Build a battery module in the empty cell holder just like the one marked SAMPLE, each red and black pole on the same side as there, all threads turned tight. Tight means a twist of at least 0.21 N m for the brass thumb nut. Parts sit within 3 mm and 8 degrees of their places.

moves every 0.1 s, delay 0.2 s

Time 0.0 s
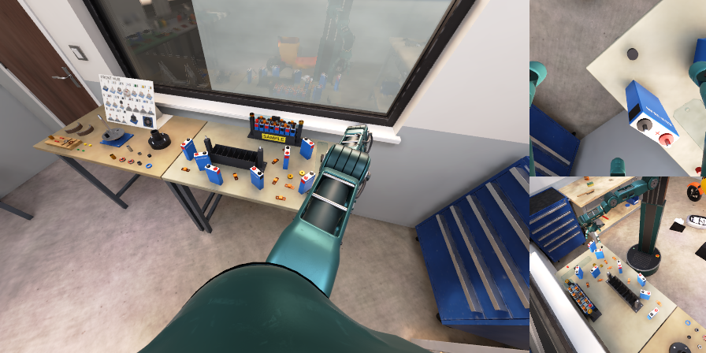C550 R580649350500600500494500600148t500416653i573542653m427542653e544572315 E495550

hold
R500498500
R500493500e500493500
R500486500e500486500
R500480500e500479500
R499477499e500477500
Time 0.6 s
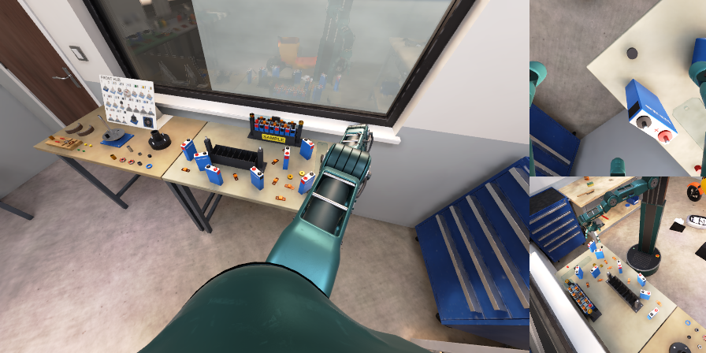C550 R580648350500600500494500600148t500416653i573542653m427542653e544572315 E495550

R499477499e500478500
R500478500e500478500
R500478500e500479500
R500477500e500478500
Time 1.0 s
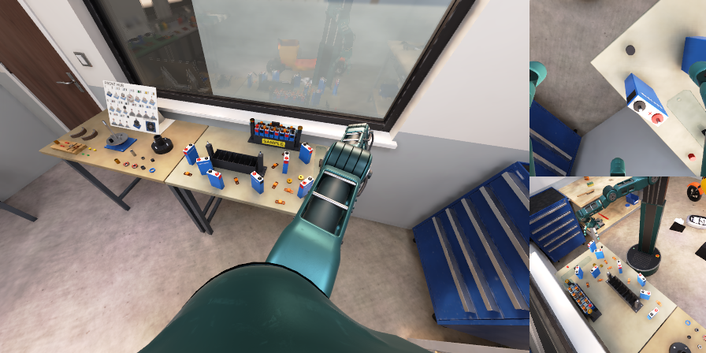C550 R580647350500600500494500600148t500416653i573542653m427542653e544571315 E495550

R500479500e500478500
R499479499e500479500
R499479499e500479500
R500477500e500478500
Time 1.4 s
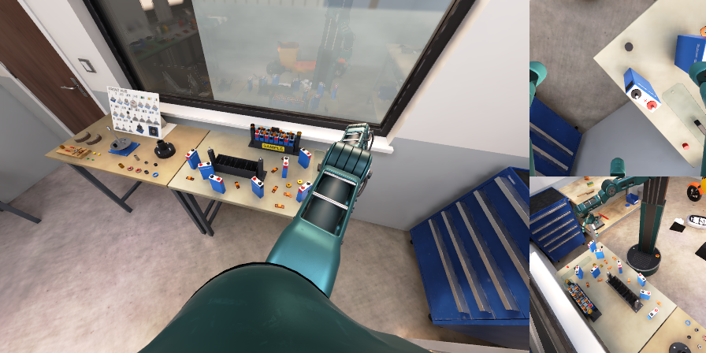C550 R580647350500600500494500600148t500416653i573542653m427542653e544571315 E495550

R500478500e500478500
R500480500e500479500
R500485500e499486499
R500492500e499493499
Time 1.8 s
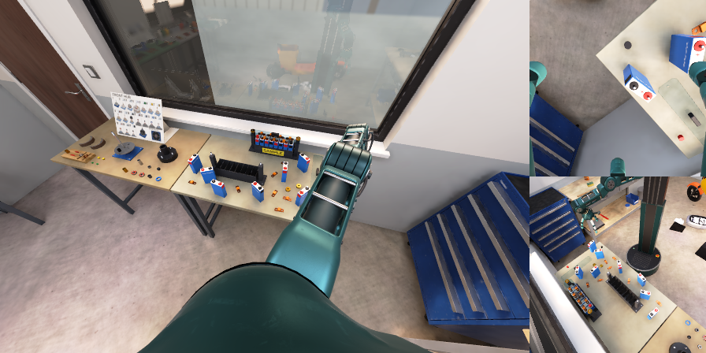C550 R580647350500600500494500600148t500416653i573542653m427542653e544571315 E495550

R500497500e500497499
hold
hold
hold
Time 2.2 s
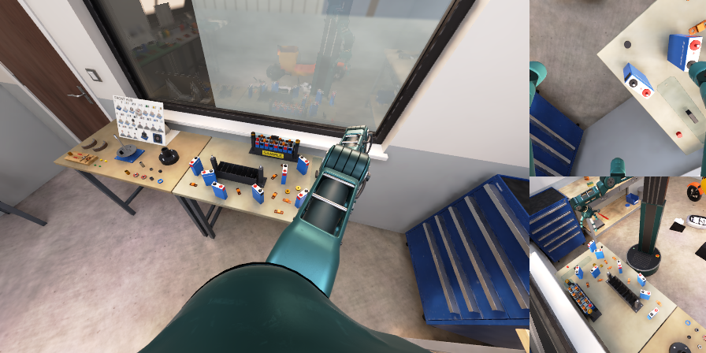C550 R580649350500600500494500600148t500416653i573542653m427542653e544572315 E495550

R499499500
R494500503500498501500
R485502509500493502500
R474504516500489503500
R462506521500484505500
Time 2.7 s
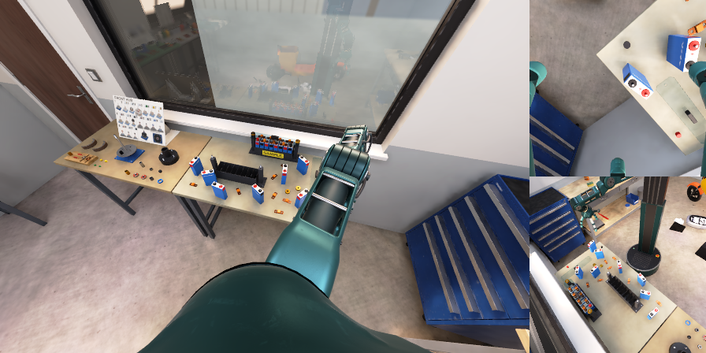C550 R579649351499600500493500600148t500416653i573542653m427542653e544572315 E495550

R450508525500480506500
R440508526499476507500
R429509524498471508500
R420510520498468510500e454516512
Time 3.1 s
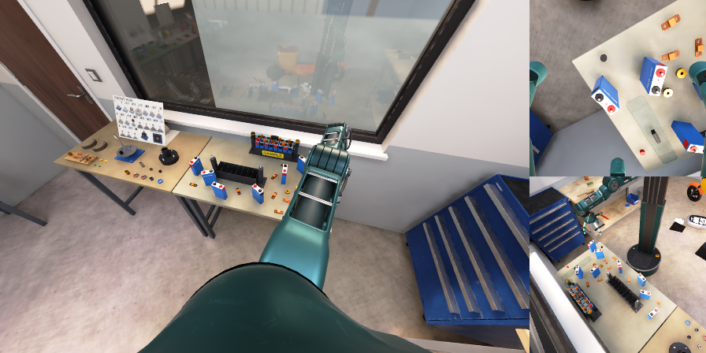C550 R562652360492600499470499595148t500416653i573542653m427542653e534575320 E495550

R412510515497465510500e448520509
R407510508496463510500e444520505
R404510499495461510500e442521500
R403510489493459510500e441521493
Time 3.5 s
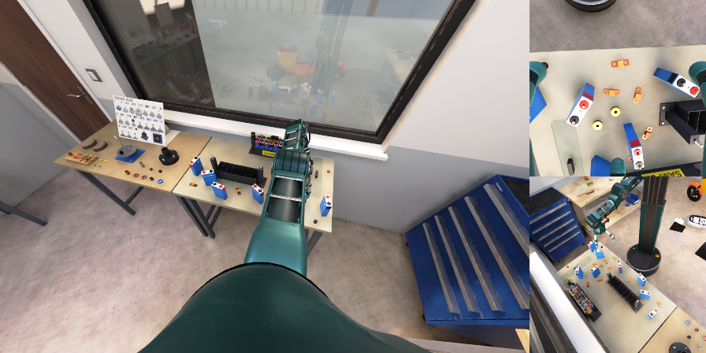C550 R528656369482598488429495570148t500416653i573542653m427542653e514584325 E495550

R405510479492458509500
R412509472491459508500
R418507465491459507500
R426506460491460506500
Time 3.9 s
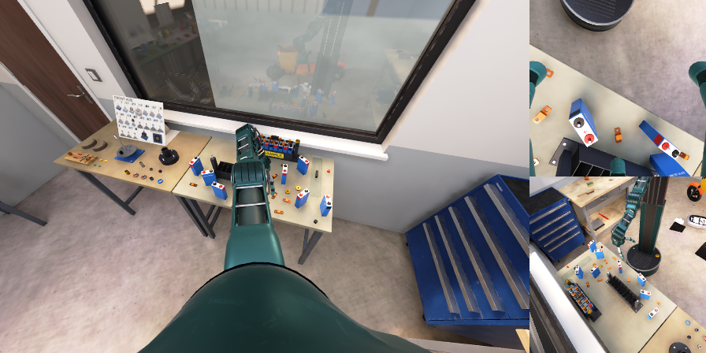C550 R486660365482592466402487516148t500416653i573542653m427542653e487593322 E495550

R436506457490462505500
R445505456490464504500
R454505457491467502500
R462504460493471501500
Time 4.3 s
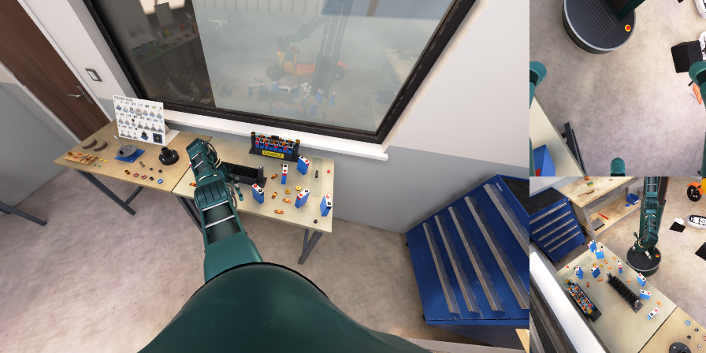C550 R453663348501585447411477460148t500416653i573542653m427542653e465601312 E495550

R470502465493475501500
R477502471494479501500
R483502477495484500500
R489501483497489500500
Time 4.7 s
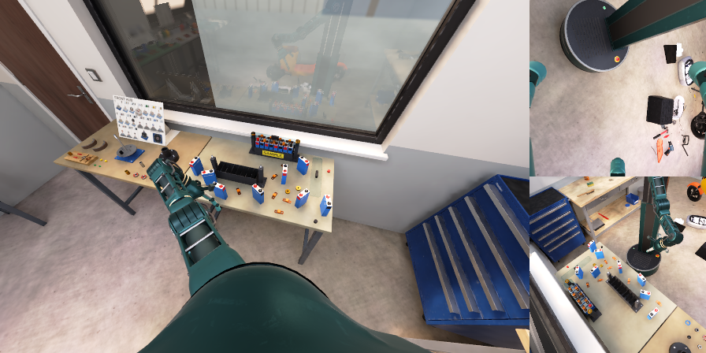C550 R436664331526579444439468428148t500416653i573542653m427542653e452608300 E495550

R494500490498493500500
hold
R500500500
hold
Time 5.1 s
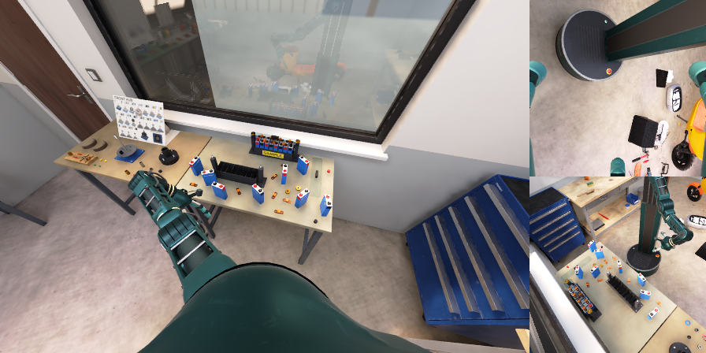C550 R430665323536576446453464419148t500416653i573542653m427542653e448610293 E495550

hold
R494499496500498501500
R487499490500496502500t500503500i498499500m502499500
R477499482500492504500t500508500i493496500m507496500
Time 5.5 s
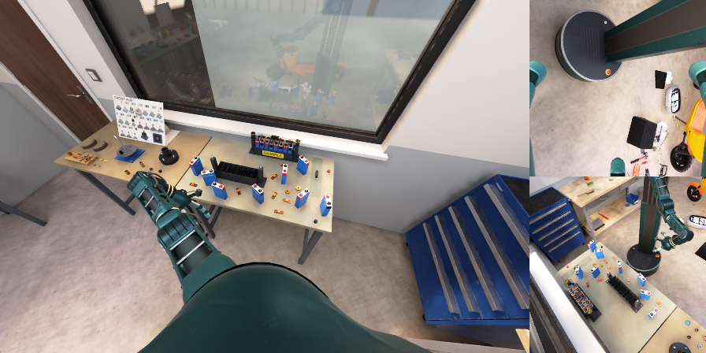C550 R430665323536576446454464419148t500416653i573542653m427542653e447610293 E495550

R467499474501489506500t500512500i490494500m510494500
R460498467501486508500t500510500i490494500m510494500
R456498462501484509500t500508500i491495500m509495500
R454499459501484511500t500505500i491495500m509495500
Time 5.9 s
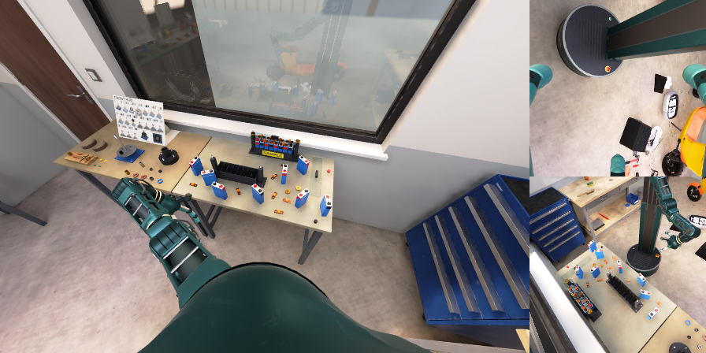C550 R420664316538578450465462414136t500424653i566538653m434538653e443611287 E495550

R455499458502484513500t500505500i491495500m509495500
R456500457502483514500t500506500i491495500m509495500
R457501457501482515500t500507500i497498500m503498500
R458501457501482516500t500508500i496498500m504498500
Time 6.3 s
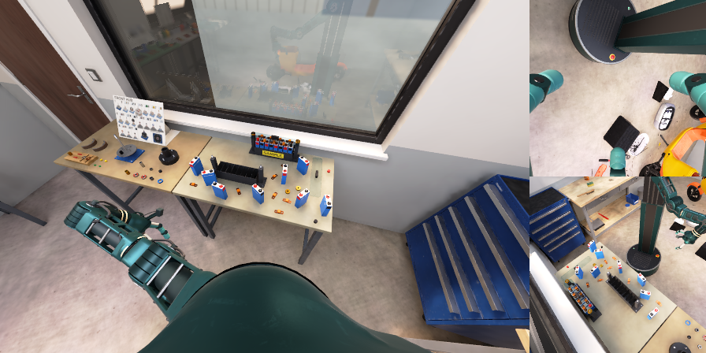C550 R403664301537584460490461408115t500432653i556532653m444532653e437614274 E495550

R459502456502482517500i500500499m500500499
R460503455502482518500i489494499m511494499
R461503454502481518500t500498500i499499500m501499500
R462502453503481519500t500502499
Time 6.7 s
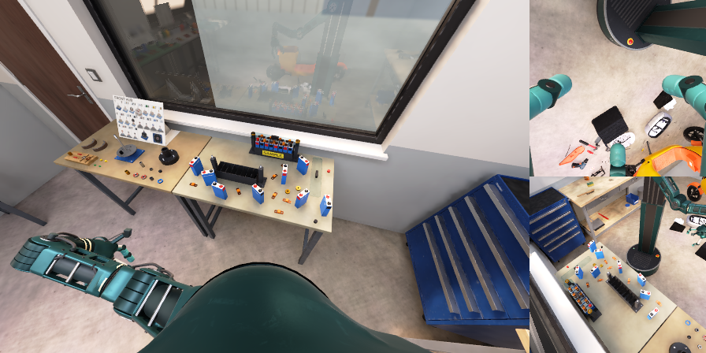C550 R380665280524594474529467410099t500441653i550529653m450529653e434617261 E495550

R462502453503482521500i503502500m497502500
R464502453503482522500t500503500
R466501453503482522500
R470499456503483521500
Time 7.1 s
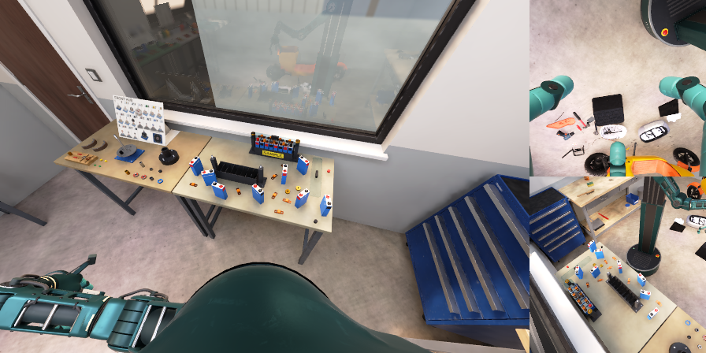C550 R362666260502598483561485422095t500443652i548528653m452528653e436621250 E495550

R475498462502486519500
R483499473501490515500
R491500484501494510500
R496499494
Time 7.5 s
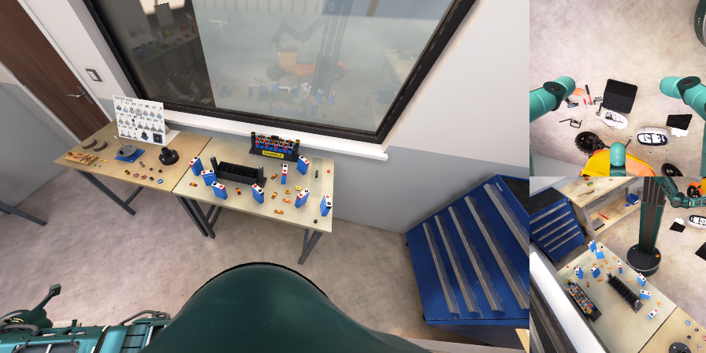C550 R348666241477596485579510440094t500444653i548528652m452528652e440625241 E495550

hold
hold
hold
hold
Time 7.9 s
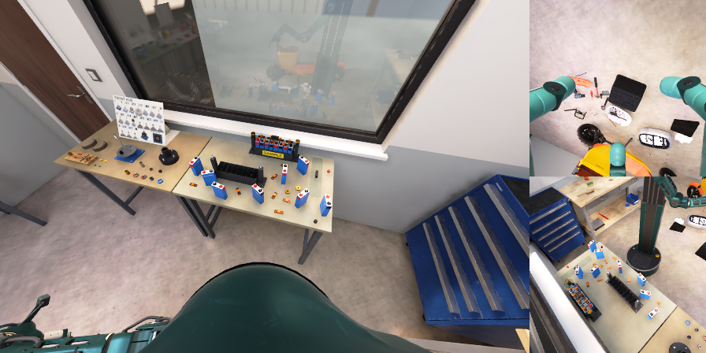C550 R345665237469594485581517444094t500444653i548528652m452528652e441627239 E495550

R500500500
B505500500
R500500500 B515500500
B525500500
B535500500
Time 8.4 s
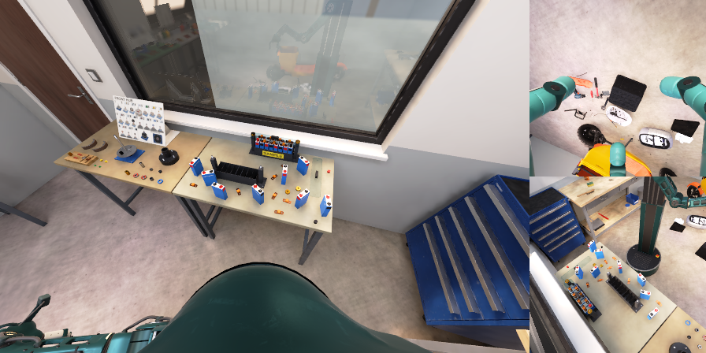C550 R345666237469594485581518444094t500444653i548528652m452528652e441627240 E495550

B544500500
B551500500
B557500500
B562500500
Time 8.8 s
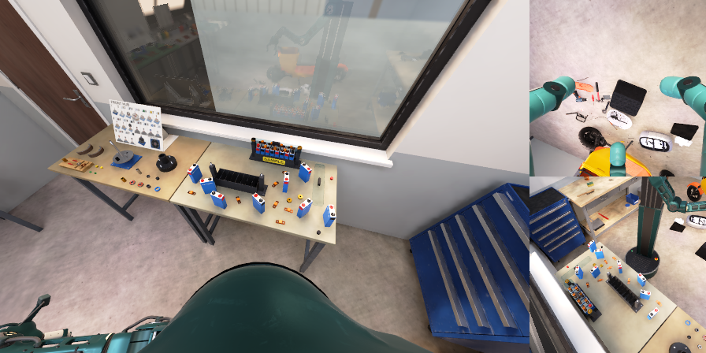C550 R345666237469594485581517444094t500444653i548528652m452528652e441627237 E495550

B565500500
B567500499
B566500499
B565500500
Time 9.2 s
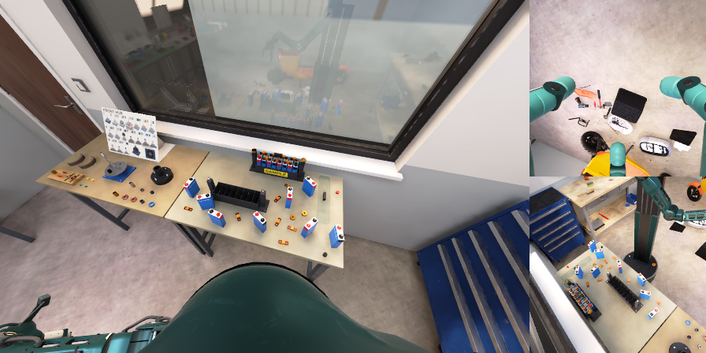C550 R345666237469594485581517444094t500444653i548528652m452528652e442627236 E495550

B561500500
B556500500
B549500500
B541500500
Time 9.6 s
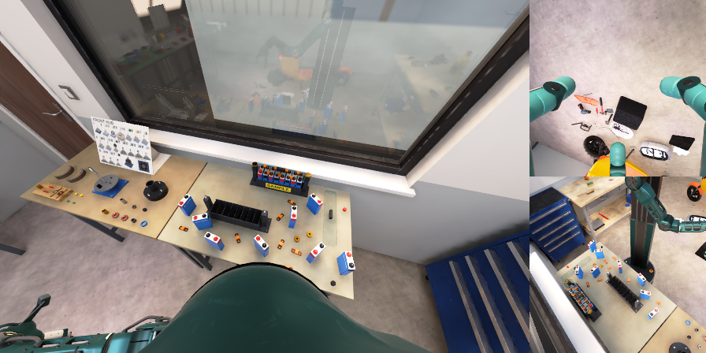C551 R345666236469594484581517444094t500444653i548528652m452528652e442627236 E495550

B532500500
B523500500
B513500500
B504500498
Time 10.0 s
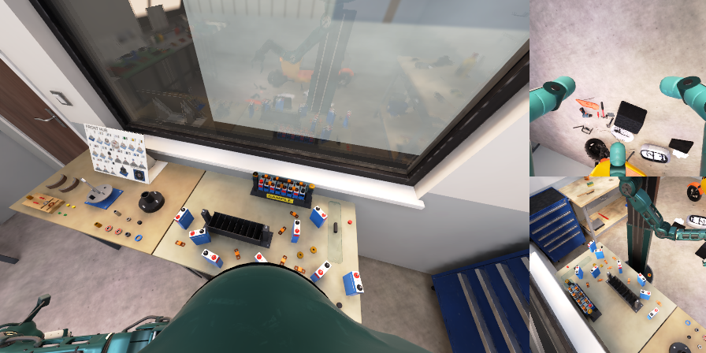C551 R345666236469594484581517444094t500444653i548528652m452528652e441627237 E495550

B500500491
B499500481
B499500470
R500500503 B500500459
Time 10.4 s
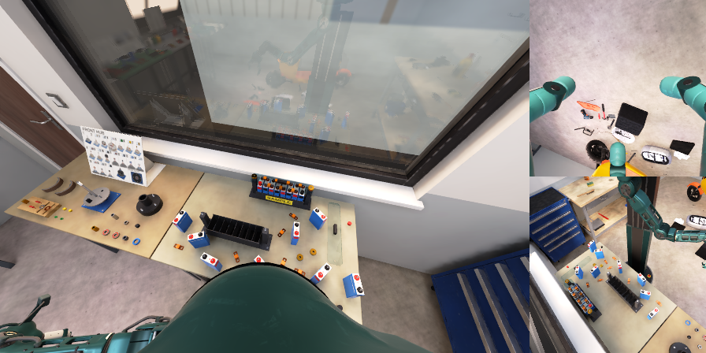C550 R345666237469594485581517444094t500444653i548528652m452528652e441627240 E495550

B500500450
B500500443
R501499501 B500500436
B500500431
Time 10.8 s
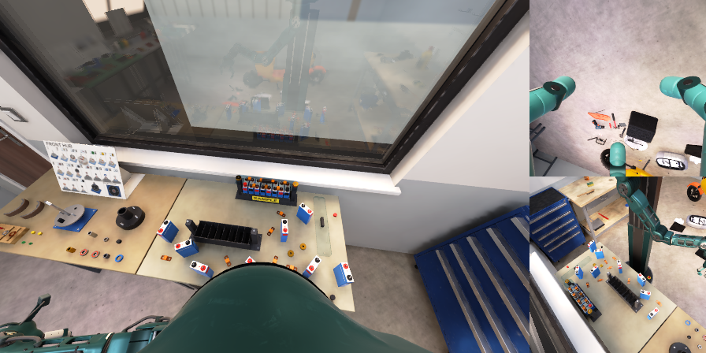C551 R345666237470594485581517444094t500444653i548528652m452528652e441627238 E495550

R501500500 B500500426
B500500423
B500500422
R500500501 B500500422
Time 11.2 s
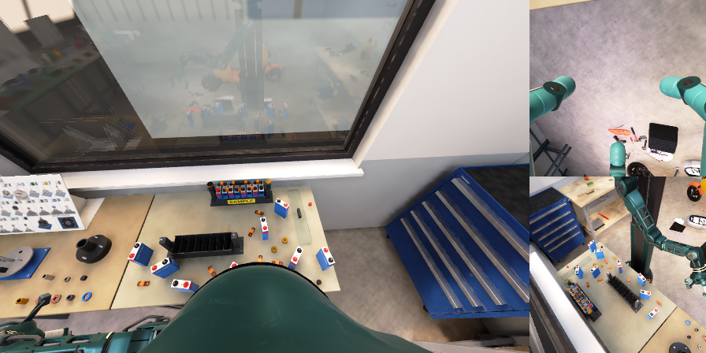C550 R345665237469594485581517444094t500444653i548528652m452528652e441627238 E495550

B500500423
B500500426
B500500431
B500500437
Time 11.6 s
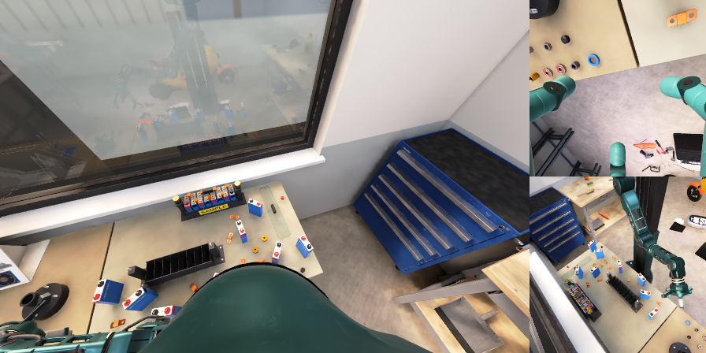C550 R345666237470594484581517444094t500444653i548528652m452528652e441627238 E495550

R500500499 B500500444
B500500453
B500500462
R500500499 B500500471
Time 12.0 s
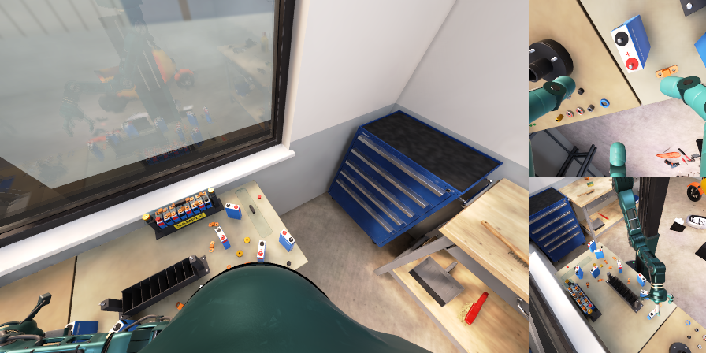C550 R345666237469594484581517444094t500444653i548528652m452528652e441627239 E495550

B500500482
R500500499 B500500493
R500500498
hold
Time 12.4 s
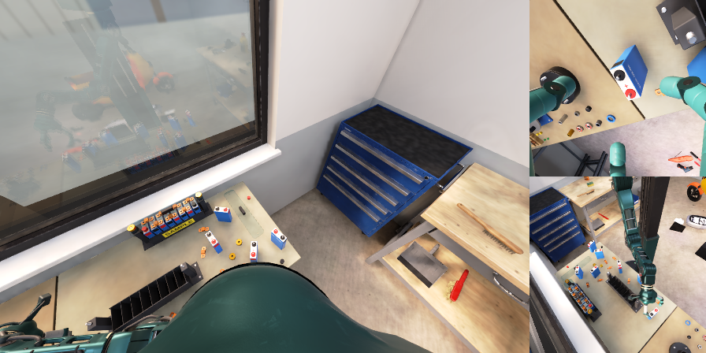C550 R345666237469594484581517444094t500444653i548528652m452528652e441627239 E495550

hold
hold
hold
E507499
E529497
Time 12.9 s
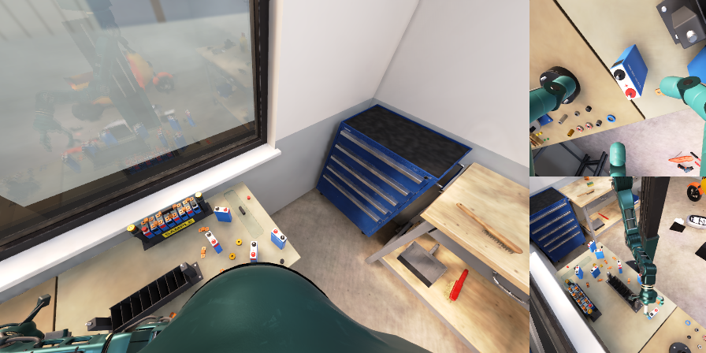C550 R345666237469594485581517444094t500444653i548528652m452528652e441627240 E495550

E562493
E593489
E612487
E613487
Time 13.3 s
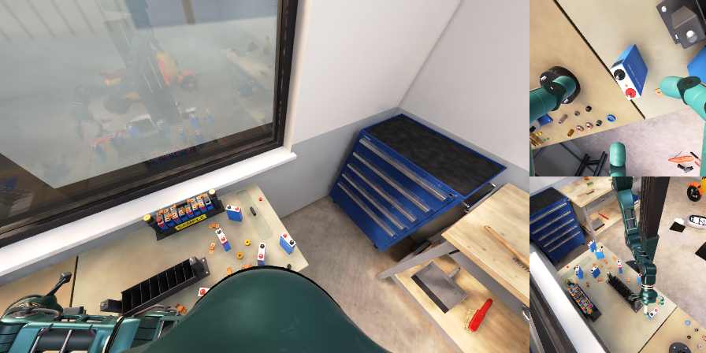C549 R347666261467594490572517432094t500444653i548528652m452528652e443627248 E504549

E594489
E560493
hold
hold
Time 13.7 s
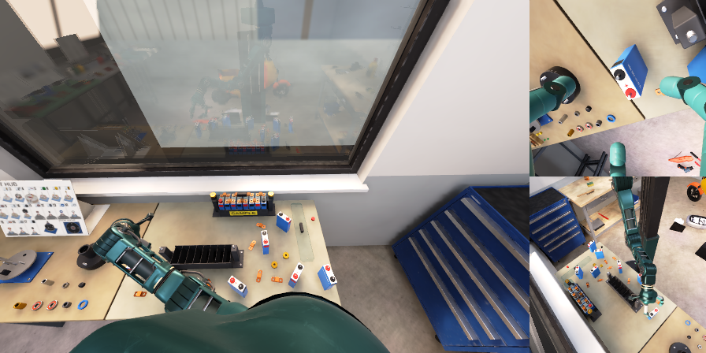C546 R377667324466594505534517408094t500444653i548528652m452528652e457628270 E531546

hold
hold
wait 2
R499506498
R497512496
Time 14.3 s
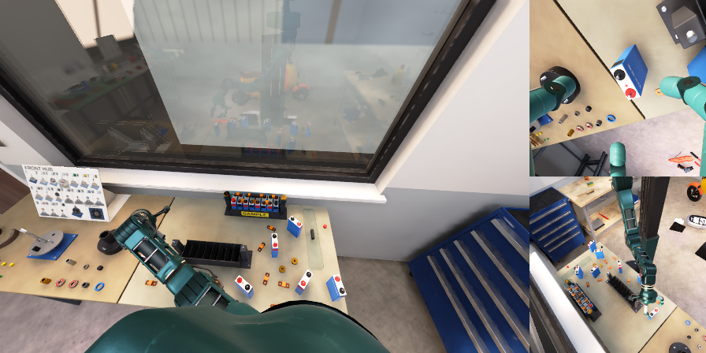C546 R383667331467594507528517406094t500444653i548528652m452528652e460628273 E534546

R497519493
R496522492
R497520493
R498514495
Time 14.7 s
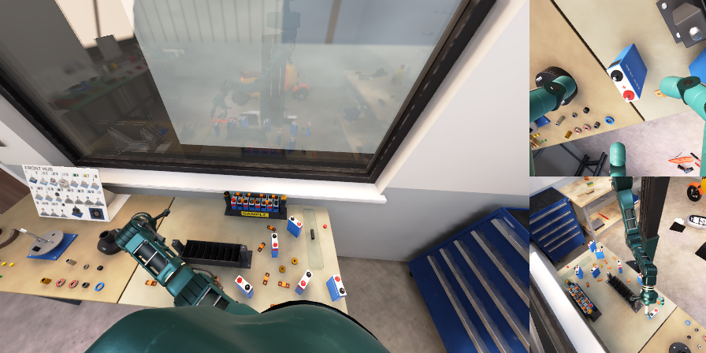C546 R382672330467594507528517406094t500444653i548528652m452528652e460629272 E534546

R499507497
R500502499500499500500
R500500500
hold
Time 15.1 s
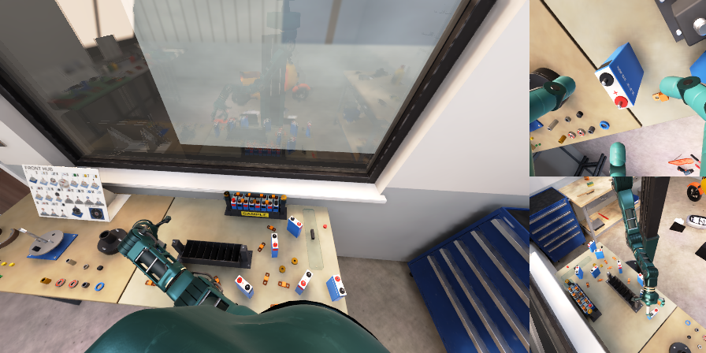C546 R381679328467594507528517406094t500444653i548528652m452528652e460630270 E534546

hold
R500503500
R500507500
R500513500
R500518500
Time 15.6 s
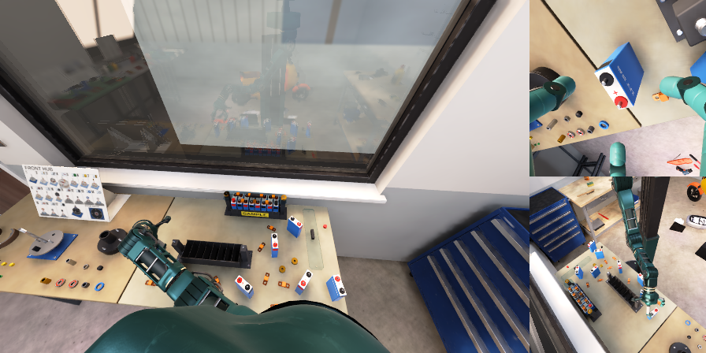C546 R381679328467594507529517406094t500444653i548528652m452528652e460630270 E534546

R500522500500501500500
R500523500
R500520500
R500516500
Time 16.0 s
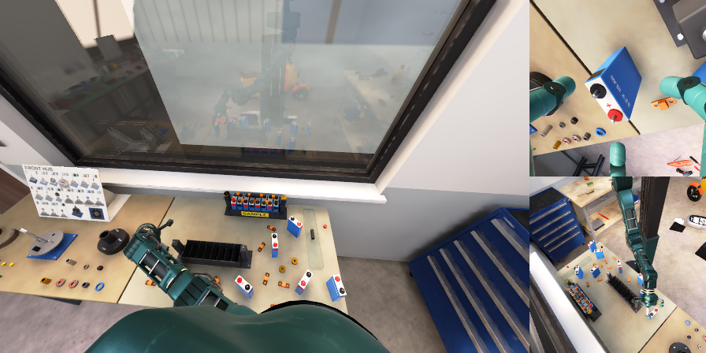C546 R381687328467594507529517406094t500444653i548528652m452528652e460629271 E534546

R501511500
R501507499
hold
hold
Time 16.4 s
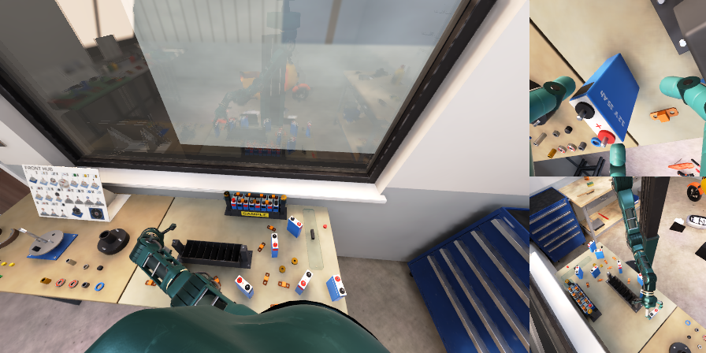C546 R381694328467594507528517406094t500444653i548528652m452528652e459628271 E534546

hold
Rt500505500i495497500m505497500
Rt500511500i490494500m510494500
Rt500512500i489494500m511494500
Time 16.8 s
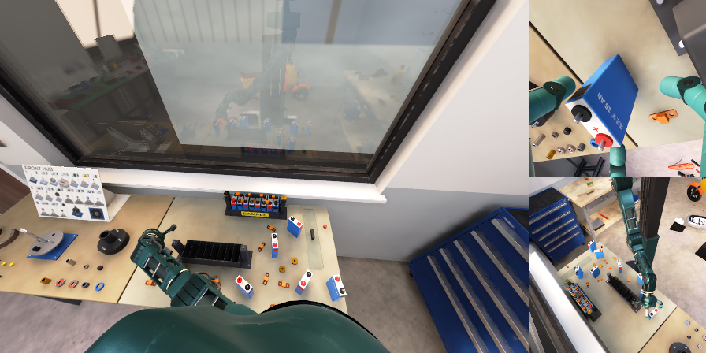C546 R381695328467594507528517406094t500444653i548528652m452528652e458628271 E534546

Rt500512500i490494500m510494500
R500500500t500499499i490494500m499500500
Rt500511497i489494497m514492497
Rt500522494i478487491m528484491
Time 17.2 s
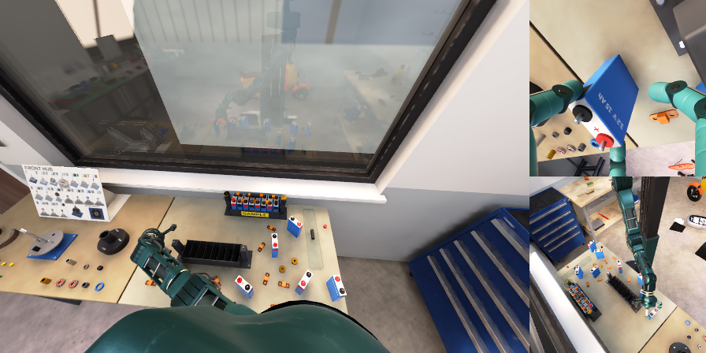C546 R381695328467594507528517406075t500453653i536521652m459524653e458628271 E534546

Rt500531491i471484485m538478484
Ri478487489m537479485
Rt500533490i487493494m539477483
Ri498499501
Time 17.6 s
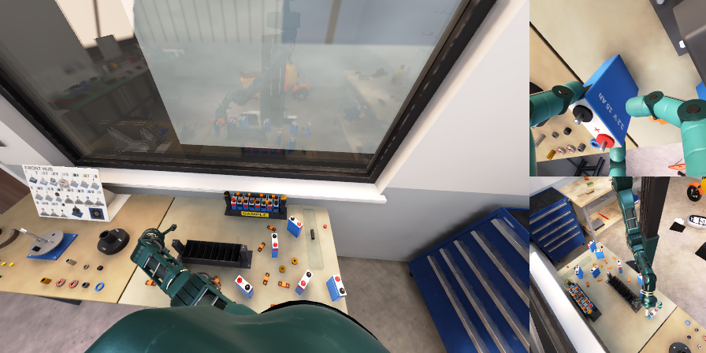C546 R381695328467594507528517406053t500454652i511506642m460523652e458628271 E534546

Ri501501503
hold
R500497500
R500493500i499500499
R501483502500500501500
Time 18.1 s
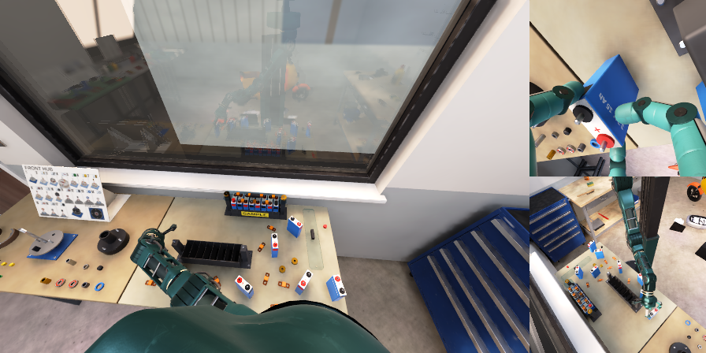C546 R381695328467594507528517406049t500454652i506503642m460523652e458628271 E534546

R505472504500501502500
R513462506499501503500
R521454507499500505500
R529451508500499507500
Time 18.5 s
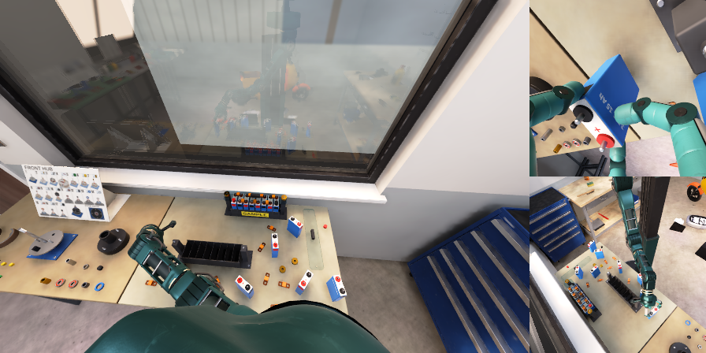C546 R383687329466594507527517405048t500454652i505503641m460523652e461630270 E534546

R535451507500497508500
R537454506501496508500
R537460504502496508500
R536469501503496506500
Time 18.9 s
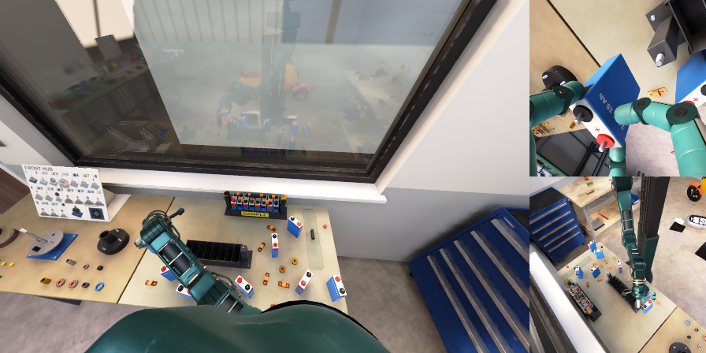C546 R393669331457590506527519406048t500454652i505503641m460523652e471637270 E534546

R535478500503497504500
R534488500502497503500
R533499499501497502500
R530508498
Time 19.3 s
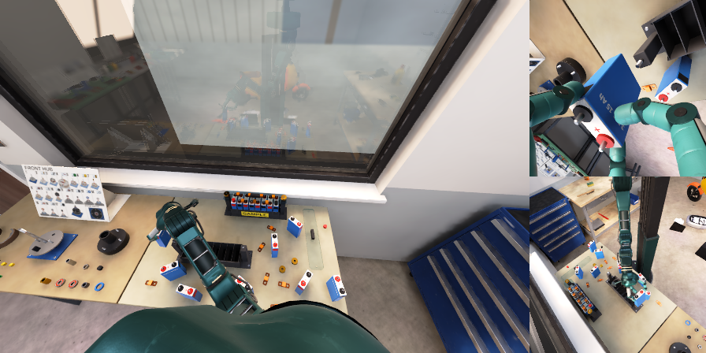C546 R409655332449586508530526408048t500454652i505503641m460523652e482642268 E534546

R524514499500498500500
R517515499499499501500
R510513499
R504508500
